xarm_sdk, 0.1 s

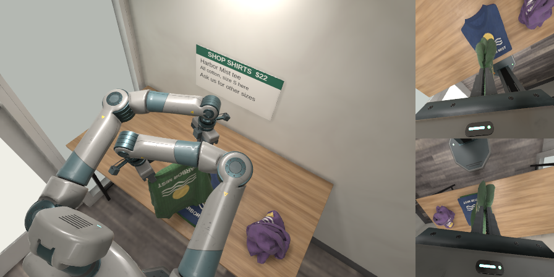R 393 132 452, 16 -6 -99, 37 93 1, 8. L 602 49 453, -15 6 -99, -37 -93 0, 5. Base. Camera 101 -302 1319, 53 33 -78, 57 -82 4
right.set_servo_cartesian([393.0, 131.7, 451.7, 179.5, 9.7, 158.3])
right.set_gripper_position(51)
left.set_servo_cartesian([601.6, 48.7, 452.8, -179.9, 9.6, -21.9])
left.set_gripper_position(31)
base.move(0.0, 0.0, 0.0)

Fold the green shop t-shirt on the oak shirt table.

right.set_servo_cartesian([394.7, 133.3, 451.3, 179.8, 9.7, 158.2])
right.set_gripper_position(36)
left.set_servo_cartesian([603.1, 50.2, 451.7, -180.1, 9.7, -22.0])
base.move(-1.7, -0.9, -0.1)
